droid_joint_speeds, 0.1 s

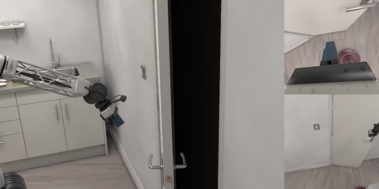R joints -10 -29 28 119 -27 36 46, 562 48 1158, 53 -17 -83, -31 -95 0, 0. Camera 275 -1430 1823, 25 91 -33, 96 -29 -6

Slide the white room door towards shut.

[0.24, 0.10, -0.01, -0.07, 0.11, -0.14, -0.28, 1.00]
